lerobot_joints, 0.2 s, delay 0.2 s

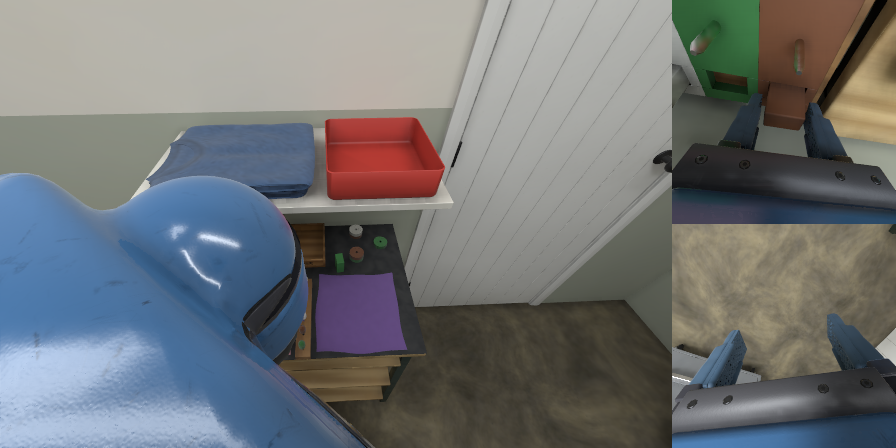R joints 22 19 84 0 -103 -22, 516 -396 -7, 0 0 -100, 0 100 0, 94. L joints 84 35 66 11 -81 -29, 195 837 53, 23 31 -92, -81 59 0, 50. Torso joints 589. Head 52 46. Camera 80 63 776, 43 55 -72, 78 -62 0
{"right_j1.pos": 22.5, "right_j2.pos": 19.2, "right_j3.pos": 83.5, "right_j4.pos": 0.0, "right_j5.pos": -102.7, "right_j6.pos": -22.5, "right_grip.pos": 100, "left_j1.pos": 83.5, "left_j2.pos": 34.6, "left_j3.pos": 66.2, "left_j4.pos": 11.4, "left_j5.pos": -80.9, "left_j6.pos": -29.4, "left_grip.pos": 53, "t1.pos": 588.9, "pan.pos": 51.5, "tilt.pos": 45.8}

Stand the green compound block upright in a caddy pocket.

{"right_j1.pos": 22.5, "right_j2.pos": 19.2, "right_j3.pos": 83.5, "right_j4.pos": 0.0, "right_j5.pos": -102.7, "right_j6.pos": -22.5, "right_grip.pos": 100, "left_j1.pos": 83.9, "left_j2.pos": 33.6, "left_j3.pos": 71.8, "left_j4.pos": 11.5, "left_j5.pos": -85.5, "left_j6.pos": -28.9, "left_grip.pos": 53, "t1.pos": 588.9, "pan.pos": 51.4, "tilt.pos": 45.8}
